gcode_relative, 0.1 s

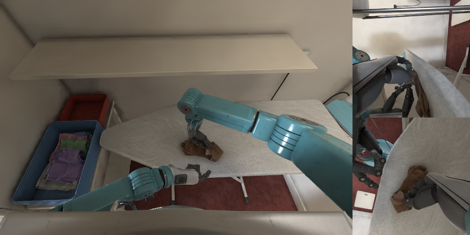R 373 -123 930, -35 -72 -60, 26 54 -80, 0, tips 15 37 125, 21 51 126, 4 49 125. L 301 -63 915, 70 -32 -64, 30 94 -14, 0, tips 32 -78 94, 29 -110 121, 5 -40 64. Base. Head 0 54. Camera 101 0 1503, 58 0 -81, 0 -100 0

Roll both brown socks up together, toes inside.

T1 G91 G1 X-1.7 Y-3.8 Z0.6 A-0.4 B0.2 C0.1 S0.0
T2 G91 G1 X-0.3 Y-0.8 Z1.5 A-0.3 B-0.4 C0.6 S0.0
